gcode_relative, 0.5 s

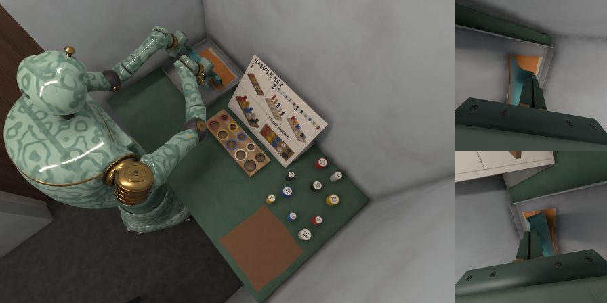R 625 36 117, 62 -10 -77, -77 11 -63, 2. L 646 230 117, 63 -7 -78, 77 -11 63, 2. Base. Camera 139 -559 1164, 23 25 -94, 71 -71 -1

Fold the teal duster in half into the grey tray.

T1 G91 G1 X-18.2 Y2.9 Z-14.6 A0.2 B1.9 C0.1 S5.4
T2 G91 G1 X-18.6 Y2.5 Z-14.4 A0.3 B1.6 C-0.4 S0.0
